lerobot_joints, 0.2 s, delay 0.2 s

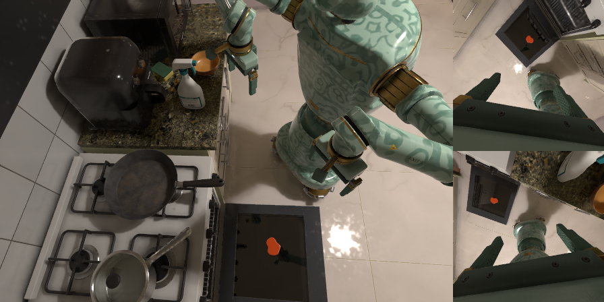R joints 139 25 -95 101 -96 115 -142, 456 -74 1058, 0 0 -100, 0 -100 0, 110. L joints 149 63 -107 112 164 -131 97, 441 315 1050, 0 0 -100, 0 -100 0, 110. Torso joints 193. Camera 758 436 1715, -17 -43 -89, -85 52 -8
{"right_j1.pos": 139.3, "right_j2.pos": 24.7, "right_j3.pos": -94.8, "right_j4.pos": 100.9, "right_j5.pos": -96.0, "right_j6.pos": 114.8, "right_j7.pos": -142.1, "right_grip.pos": 100, "left_j1.pos": 149.1, "left_j2.pos": 63.2, "left_j3.pos": -106.6, "left_j4.pos": 112.2, "left_j5.pos": 163.9, "left_j6.pos": -130.6, "left_j7.pos": 96.8, "left_grip.pos": 100, "t1.pos": 192.5}

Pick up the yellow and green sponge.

{"right_j1.pos": 139.6, "right_j2.pos": 27.1, "right_j3.pos": -95.2, "right_j4.pos": 103.0, "right_j5.pos": -96.6, "right_j6.pos": 114.8, "right_j7.pos": -141.1, "right_grip.pos": 79, "left_j1.pos": 149.2, "left_j2.pos": 63.2, "left_j3.pos": -106.6, "left_j4.pos": 112.3, "left_j5.pos": 164.0, "left_j6.pos": -130.6, "left_j7.pos": 97.0, "left_grip.pos": 100, "t1.pos": 192.6}
